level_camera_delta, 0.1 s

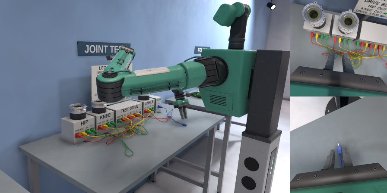R 288 476 1492, 25 93 -28, -76 1 -65, 22. L -157 242 1231, -31 93 22, 58 1 81, 22. Camera 537, 1 22 97, 100 -4 0

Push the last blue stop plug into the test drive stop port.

R500503500500501500500 L500500500
